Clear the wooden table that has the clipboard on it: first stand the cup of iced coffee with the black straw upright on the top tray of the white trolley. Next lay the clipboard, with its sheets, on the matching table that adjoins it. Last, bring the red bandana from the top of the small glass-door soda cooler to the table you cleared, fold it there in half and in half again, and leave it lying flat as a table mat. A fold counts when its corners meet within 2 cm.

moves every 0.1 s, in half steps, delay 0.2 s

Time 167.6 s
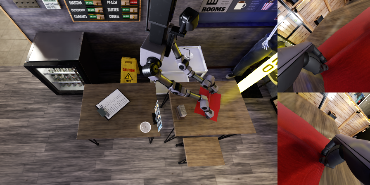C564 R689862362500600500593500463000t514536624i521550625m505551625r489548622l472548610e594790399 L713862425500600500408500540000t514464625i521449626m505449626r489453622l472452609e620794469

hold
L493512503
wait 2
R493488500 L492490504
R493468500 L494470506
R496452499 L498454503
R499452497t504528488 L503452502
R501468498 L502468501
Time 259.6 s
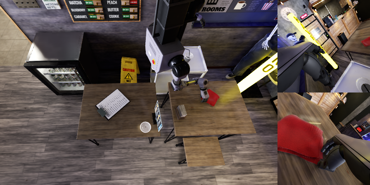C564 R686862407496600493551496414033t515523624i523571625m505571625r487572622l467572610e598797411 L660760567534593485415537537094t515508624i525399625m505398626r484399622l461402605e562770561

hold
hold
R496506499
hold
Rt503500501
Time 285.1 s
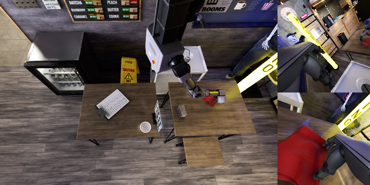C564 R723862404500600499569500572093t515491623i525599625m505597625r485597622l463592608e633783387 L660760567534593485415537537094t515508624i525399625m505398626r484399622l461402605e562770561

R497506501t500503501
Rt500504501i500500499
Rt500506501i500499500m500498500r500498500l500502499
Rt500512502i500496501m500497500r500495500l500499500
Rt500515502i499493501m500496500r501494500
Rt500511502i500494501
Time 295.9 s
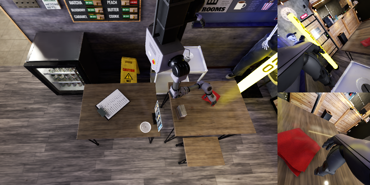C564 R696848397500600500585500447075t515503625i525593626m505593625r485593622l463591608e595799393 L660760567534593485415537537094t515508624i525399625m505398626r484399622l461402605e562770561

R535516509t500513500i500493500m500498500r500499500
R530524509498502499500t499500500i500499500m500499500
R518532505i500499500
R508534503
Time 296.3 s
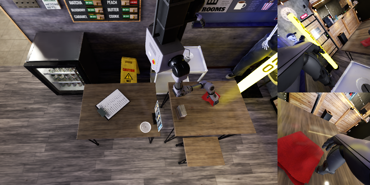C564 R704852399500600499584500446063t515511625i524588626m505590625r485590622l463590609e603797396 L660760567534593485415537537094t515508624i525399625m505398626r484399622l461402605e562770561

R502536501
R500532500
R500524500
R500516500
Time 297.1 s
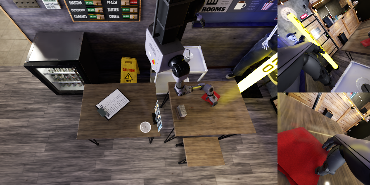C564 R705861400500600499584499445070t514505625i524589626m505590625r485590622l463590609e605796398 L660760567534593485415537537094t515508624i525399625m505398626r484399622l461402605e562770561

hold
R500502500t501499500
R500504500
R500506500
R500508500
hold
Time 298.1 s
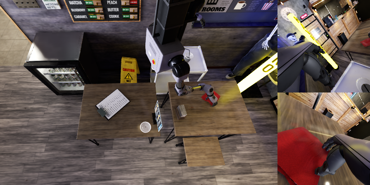C564 R705862400500600499584499445071t515503624i524589626m505589625r485590622l463590609e606796398 L660760567534593485415537537094t515508624i525399625m505398626r484399622l461402605e562770561

Rt501501500i500501499
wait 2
Rt502501500
R496508499500502500500i500500501m500501500
R497508501502502501500t502502500
R497508501i500499500
hold
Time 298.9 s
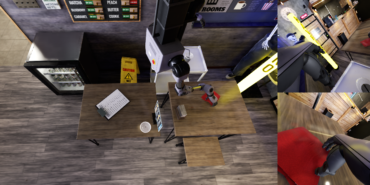C564 R705862400500600500583500445072t515503624i524590626m505590625r485590622l463590609e606796398 L660760567534593485415537537094t515508624i525399625m505398626r484399622l461402605e562770561

Rt502502501
hold
hold
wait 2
R497508501501500503500
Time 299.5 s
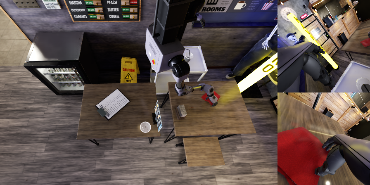C564 R705862400500600500583500445071t515503624i524589625m505590625r485590622l463590609e606796398 L660760567534593485415537537094t515508624i525399625m505398626r484399622l461402605e562770561

R497508501502500504500m500502501
Rt502502500i500500501
hold
Rt501502500
Rt500502500
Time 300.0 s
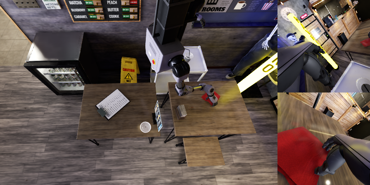C564 R705862400499600501584501445070t516504624i524589626m505590625r485590622l463590609e607796398 L660760567534593485415537537094t515508624i525399625m505398626r484399622l461402605e562770561

hold
hold
Rt500501500i500501499
hold
hold
R496508499500500500500t499501500
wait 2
R497508501t499500500
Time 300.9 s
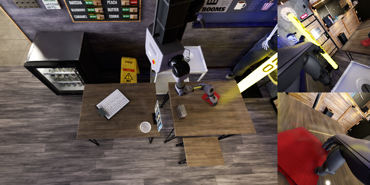C564 R705862400500600500583501445071t516504624i524590625m505590625r485590622l463590609e606796398 L660760567534593485415537537094t515508624i525399625m505398626r484399622l461402605e562770561

hold
Ri500499501
Rt499495500
Rt498487500
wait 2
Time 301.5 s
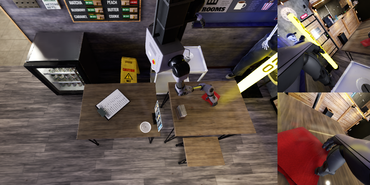C564 R705862400500600500583501445075t514499625i524589626m505590625r485590622l463590609e606796398 L660760567534593485415537537094t515508624i525399625m505398626r484399622l461402605e562770561

Rt499496499
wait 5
R496502499
R496494499
R497476501
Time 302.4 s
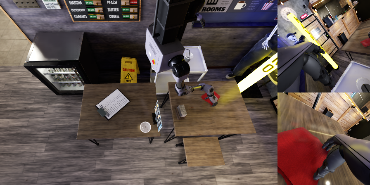C564 R705862400500600500583500445082t513492624i524589626m505590625r485590622l463590609e606796398 L660760567534593485415537537094t515508624i525399625m505398626r484399622l461402605e562770561

R496458499
R475456498500504500500
R447464496500510500500
R440480496502512501500
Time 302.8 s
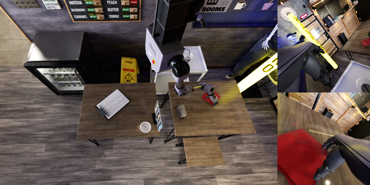C564 R704856400499600501583501445084t513492624i524589626m505591626r485590622l463590609e603797397 L660760567534593485415537537094t515508624i525399625m505398626r484399622l461402605e562770561

R467494499
R493500500
hold
hold
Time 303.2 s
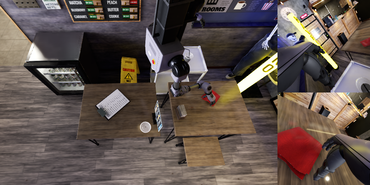C564 R695852399499600501580502440084t513492624i524589626m505592626r485590622l463590609e596798396 L660760567534593485415537537094t515508624i525399625m505398626r484399622l461402605e562770561

R477498499500504500500
R456494497498508499500
R445494496498512499500
R449494497498510499500
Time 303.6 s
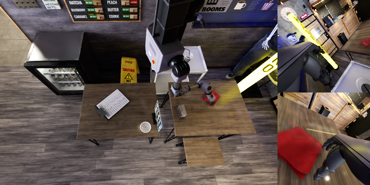C564 R693852399499600501579501438084t513492624i524589626m505592626r485590622l463590609e592799396 L660760567534593485415537537094t515508624i525399625m505398626r484399622l461402605e562770561

R468494498498506499500
R487498498
hold
hold
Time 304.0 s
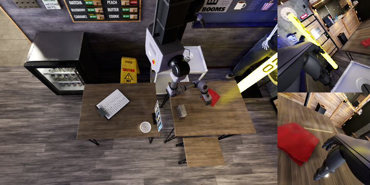C564 R684851398500600500575500434084t513492624i524589626m505592626r485590622l463590609e586799396 L660760567534593485415537537094t515508624i525399625m505398626r484399622l461402605e562770561

hold
R499502504500504500500t502502500i500501499m500499499r500498500l501496501
R503502509499508502500t502506500i500497499m500495499r500495500l502493501
R504504515499514502500t502508501i499494500m500492500r501492500l502490500
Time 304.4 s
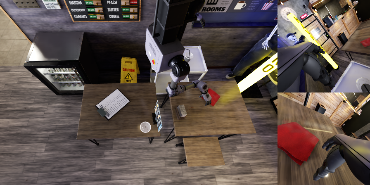C564 R684851398500600500575500434084t513492624i524589626m505591626r485590622l463590609e586799397 L660760567534593485415537537094t515508624i525399625m505398626r484399622l461402605e562770561

R506504516496516502500t501510500i499491500m500490500r501490500l502490500
R503504517496518502500t500510500i499490500m500489500r501489500l502490500
R505504518496516502500t500510500i499490500m500489500r501489500l501495500
R505504518496516502500t500510500i499490500m500489500r500495500l501496500
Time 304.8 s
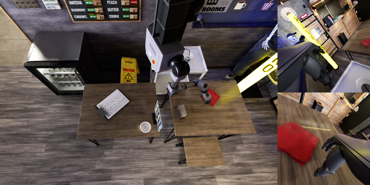C564 R685852401499600498568500427064t515502625i524582625m505582625r486580622l466577609e589799402 L660760567534593485415537537094t515508624i525399625m505398626r484399622l461402605e562770561

R507504519496518502500t500511500i500495500m500495500r500495500l501497500
R507504519497518501500t500511500i500495500m500496500
R505504518497518501500t500511500r500497500
R504506515496518502500t500505499i500496499m500497499
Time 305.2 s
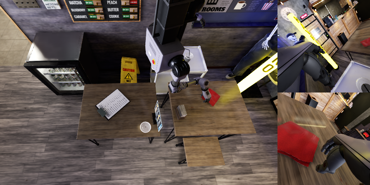C564 R686852405497600496559499419041t515515625i523571625m505571625r487571622l467571610e594798408 L660760567534593485415537537094t515508624i525399625m505398626r484399622l461402605e562770561

R503510514496516502500t501517496i499490498m500495499
R504512512499510502500t500502500i500501500m500501500
R501514506t500506499i500499500m500499500
R502514501t499494502i500505501m500503501
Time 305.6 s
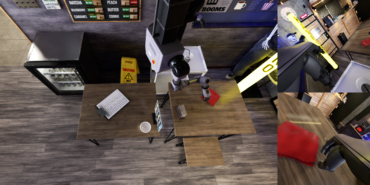C564 R687854408495600494549497413020t516529623i522563624m505566625r487569622l467570610e599796412 L660760567534593485415537537094t515508624i525399625m505398626r484399622l461402605e562770561

R500516500
R500514500t500496501
R500510500
hold
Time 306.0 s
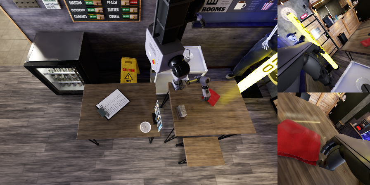C564 R687857408495600494548498412028t515525624i522568625m505569625r487569622l467570610e599796412 L660760567534593485415537537094t515508624i525399625m505398626r484399622l461402605e562770561

hold
hold
R499508502498500499500
R499514502
R499516502
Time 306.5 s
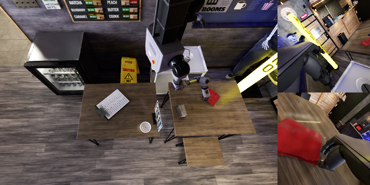C564 R687858408495600494548497412029t515525624i522568625m505569626r487569622l467570610e600796412 L660760567534593485415537537094t515508624i525399625m505398626r484399622l461402605e562770561

R502514501
hold
R500504500
hold
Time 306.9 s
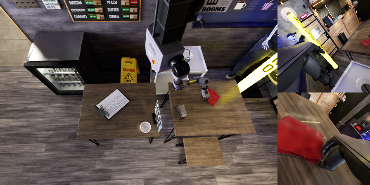C564 R687861409495600494548497412029t515525624i522568625m505569626r487569622l467570610e600796412 L660760567534593485415537537094t515508624i525399625m505398626r484399622l461402605e562770561

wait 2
R500502500
R500504500
R500508500
R500508500
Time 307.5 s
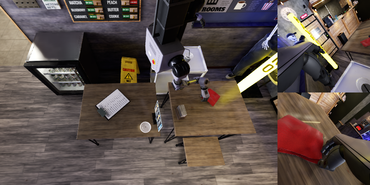C564 R687862409495600494548497412029t515525624i522568625m505569626r487569622l467570610e600796412 L660760567534593485415537537094t515508624i525399625m505398626r484399622l461402605e562770561

R500508500
R500510500i500501500
hold
R497508501
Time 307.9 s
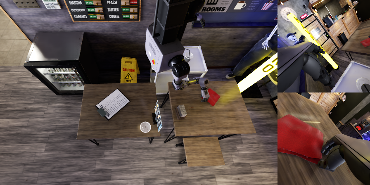C564 R688862409496600494548497412030t514524624i522568625m505569626r487569622l467570610e601796412 L660760567534593485415537537094t515508624i525399625m505398626r484399622l461402605e562770561

hold
Rt502501500
Rt503501500
hold
Ri500497500
Ri499494500
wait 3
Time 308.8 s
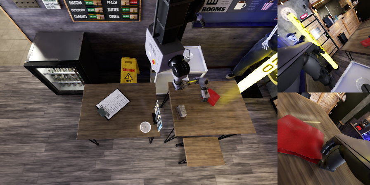C564 R688862409496600494548497412028t514524624i522565625m505569626r487569622l467570610e601796412 L660760567534593485415537537094t515508624i525399625m505398626r484399622l461402605e562770561

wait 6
R497508501498500499500
hold
Ri500499500
hold
hold
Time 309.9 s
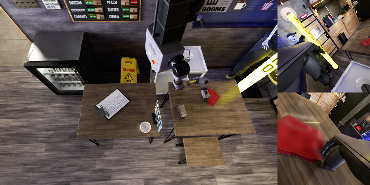C564 R688862409496600493548496412027t514524624i522563625m505569626r487569622l467570610e601796412 L660760567534593485415537537094t515508624i525399625m505398626r484399622l461402605e562770561

Ri499494500
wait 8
R494504501
R494498501
R492486502
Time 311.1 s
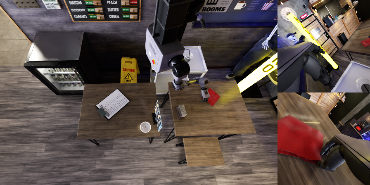C564 R688862408496600493548496412025t515524624i521558626m505569626r487569622l467570610e600796412 L660760567534593485415537537094t515508624i525399625m505398626r484399622l461402605e562770561

R490472500500498500500
R485466490503486499500
R480468477506472499500
R477470465507466497500
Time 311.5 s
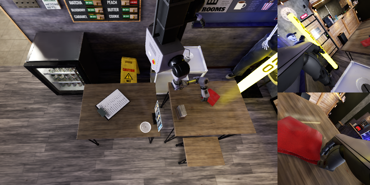C564 R686858409496600493549496413023t516525624i521557625m505569626r487569622l467570610e596797411 L660760567534593485415537537094t515508624i525399625m505398626r484399622l461402605e562770561

R485480475504476498500
hold
hold
hold
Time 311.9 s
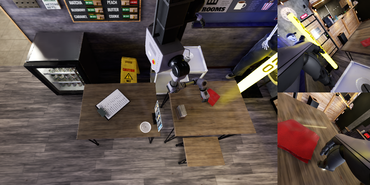C564 R682853404499600497565498424023t516525624i521557625m505569626r487569622l467570610e588799405 L660760567534593485415537537094t515508624i525399625m505398626r484399622l461402605e562770561

hold
R492486483504484498500
R487472469507472497500
R487476472506476499500
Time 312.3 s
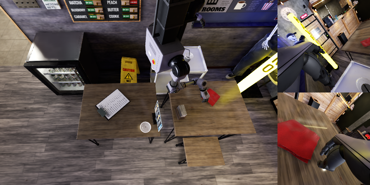C564 R683853404499600497565498424023t516525624i521557625m505569626r487569622l467570610e586799403 L660760567534593485415537537094t515508624i525399625m505398626r484399622l461402605e562770561

R495490489
hold
R501502503
hold
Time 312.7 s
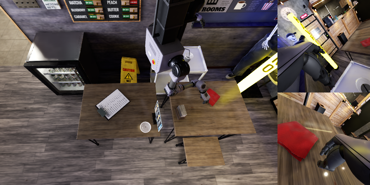C564 R681849400500600500575500434023t516525624i521557625m505569626r487569622l467570610e582799398 L660760567534593485415537537094t515508624i525399625m505398626r484399622l461402605e562770561

hold
hold
R501500498
hold
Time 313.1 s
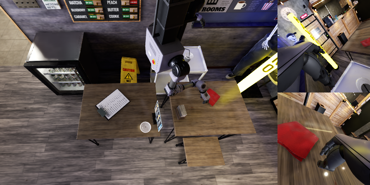C564 R681850400500600500575500434023t516525624i521557625m505569626r487569622l467570610e582799398 L660760567534593485415537537094t515508624i525399625m505398626r484399622l461402605e562770561

hold
hold
R492504504494502494500
R487508508488504489500
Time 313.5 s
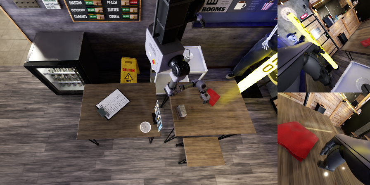C564 R681850400500600500575500434023t516525624i521557625m505569626r487569622l467570610e582799398 L660760567534593485415537537094t515508624i525399625m505398626r484399622l461402605e562770561

R478514514482508483500
R476514518479510478500
R472516520477512477500
R472518520477512477500
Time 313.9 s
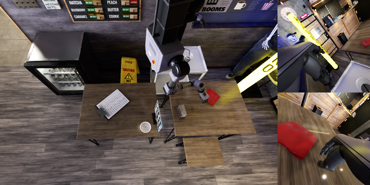C564 R678851401508599490571487431023t516525624i521557625m505569626r487569622l467570610e577799404 L660760567534593485415537537094t515508624i525399625m505398626r484399622l461402605e562770561

R475518519477510477500
R475518519474510478500
R475518519474510478500
R478516519477510477500
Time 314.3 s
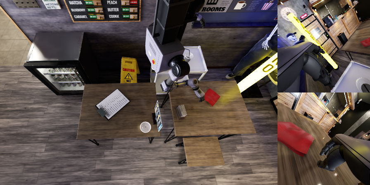C564 R673854405522593472562464430023t516525624i521557625m505569626r487569622l467570610e573798409 L660760567534593485415537537094t515508624i525399625m505398626r484399622l461402605e562770561

R480514515480508479500
R485512512486506485500
R491506506493504493500
hold
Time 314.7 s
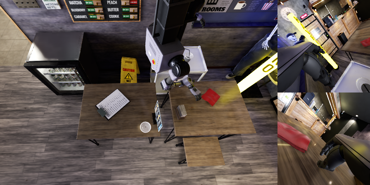C564 R669857408533583456551445434023t516525624i521557625m505569626r487569622l467570610e575797413 L660760567534593485415537537094t515508624i525399625m505398626r484399622l461402605e562770561

R500500500
hold
R501500498
R504498491495496504500
R509498480489492509500
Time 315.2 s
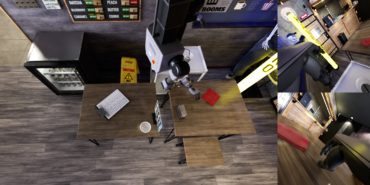C564 R668858408534582454549443434023t516525624i521557625m505569626r487569622l467570610e575797413 L660760567534593485415537537094t515508624i525399625m505398626r484399622l461402605e562770561

R515498467483488518500
R520496460478486521500
R522496457477484523500
R519496457478482521500
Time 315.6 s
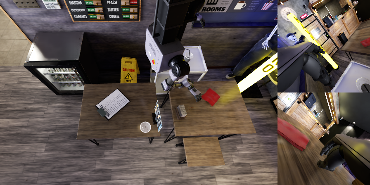C564 R671857402529580448560442445023t516525624i521557625m505569626r487569622l467570610e576798409 L660760567534593485415537537094t515508624i525399625m505398626r484399622l461402605e562770561

R519496457478482521500
R519496455477482523500
R520496456477484523500
R519496457477484523500
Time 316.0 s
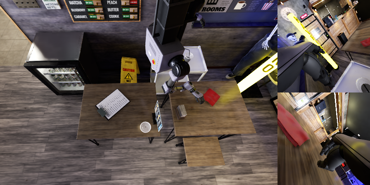C564 R675856393524575439575445462023t516525624i521557625m505569626r487569622l467570610e577799402 L660760567534593485415537537094t515508624i525399625m505398626r484399622l461402605e562770561

R519496457477484523500
R519496457477482523500
R519496457478482521500
R518498459479484520500
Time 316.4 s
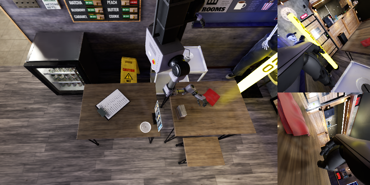C564 R679855383519568429587455480023t516525624i521557625m505569626r487569622l467570610e579799395 L660760567534593485415537537094t515508624i525399625m505398626r484399622l461402605e562770561

R516498465480486518500
R512498472485490514500
R507498486493494507500
hold
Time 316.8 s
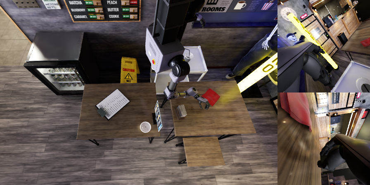C564 R682854376518561423593465495023t516525624i521557625m505569626r487569622l467570610e581799389 L660760567534593485415537537094t515508624i525399625m505398626r484399622l461402605e562770561

hold
R499500502500500500500
R500498500502500501500 L502502497
R502488504507500504500 L516508487507504497500
R504474508516500508500 L531520472514506493500
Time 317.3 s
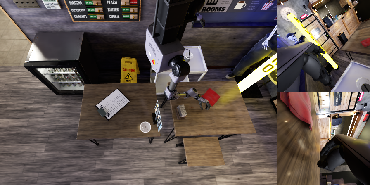C564 R682854375518560422594466496023t516525624i521557625m505569626r487569622l467570610e581799388 L660760567534593485415537537094t515508624i525399625m505398626r484399622l461402605e562770561

R506462516523498513500 L544536453520510492500
R506458526529494517500 L547554438524512492500
R509460537532488517500 L540570430524512497500
R510464543530482516500 L527578431519510501500
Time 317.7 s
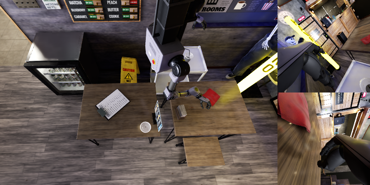C564 R683849378515570430596473493023t516525624i521557625m505569626r487569622l467570610e578799388 L667765560537592492419537545094t515508624i525399625m505398626r484399622l461402605e572778548

R509468547529476515500 L514584432513510506500
R510472553525474512500 L506584434509510511500
R512476557525472510500 L503586435508510513500
R515478561524470507500 L501586438505510513500
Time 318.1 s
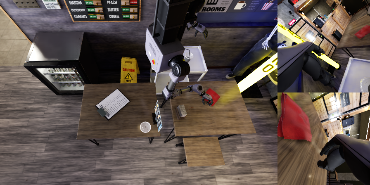C564 R685842388514585449599485502023t516525624i521557625m505569626r487569622l467570610e576799390 L672782547536593501422530555094t515508624i525399625m505398626r484399622l461402605e577787528

R515480563523468506500 L497586437503510517500
R516482569521466505500 L495586436501512520500
R518484570521466505500 L495586436500514522500
R519484571521466502500 L497586437499514523500
